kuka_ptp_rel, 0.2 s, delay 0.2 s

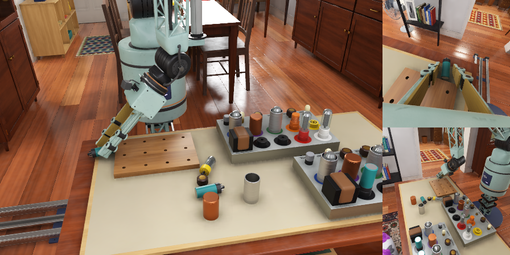R joints -5 51 140 -107 47 15, 562 -190 46, 14 -69 -71, -98 -20 0, 45. Torso joints 154. Base. Camera 1453 -40 617, -85 12 -52, 16 99 -3

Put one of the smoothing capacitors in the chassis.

PTP_REL {A1 -0.06, A2 0.16, A3 -0.09, A4 0.12, A5 0.14, A6 0.01}
